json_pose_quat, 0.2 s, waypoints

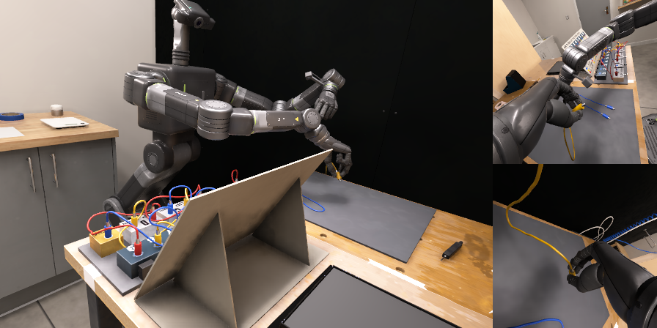R 658 60 966, 25 -1 -97, 74 65 18, 7, tips 15 34 124, 24 56 126, 6 56 125, -10 43 56, -22 42 51. L 519 159 1107, -21 -30 -93, -41 89 -20, 9, tips 15 -35 124, 24 -59 125, 6 -58 124, -10 -43 56, -22 -42 51. Base. Camera 818 -949 1292, -43 84 -32, 87 48 8
{"right": {"position": [0.658, 0.060, 0.966], "rotation": [0.117, 0.416, 0.900, 0.047], "gripper": 0.007, "thumb": [0.015, 0.034, 0.124], "index": [0.024, 0.056, 0.126], "middle": [0.006, 0.056, 0.125], "ring": [-0.010, 0.043, 0.056], "little": [-0.022, 0.042, 0.051]}, "left": {"position": [0.519, 0.159, 1.107], "rotation": [0.136, 0.194, -0.963, 0.130], "gripper": 0.009, "thumb": [0.015, -0.035, 0.124], "index": [0.024, -0.059, 0.125], "middle": [0.006, -0.058, 0.124], "ring": [-0.010, -0.043, 0.056], "little": [-0.022, -0.042, 0.051]}, "base": [0.000, 0.000, 0.000]}

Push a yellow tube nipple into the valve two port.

{"right": {"position": [0.659, 0.038, 0.981], "rotation": [0.087, 0.444, 0.890, 0.047], "gripper": 0.000, "thumb": [0.016, 0.046, 0.120], "index": [0.023, 0.049, 0.123], "middle": [0.006, 0.051, 0.123], "ring": [-0.010, 0.041, 0.056]}, "left": {"position": [0.528, 0.164, 1.072], "rotation": [0.108, 0.043, -0.988, 0.104], "gripper": 0.000, "thumb": [0.015, -0.045, 0.121], "index": [0.023, -0.054, 0.124], "middle": [0.006, -0.055, 0.123], "ring": [-0.011, -0.043, 0.055]}}
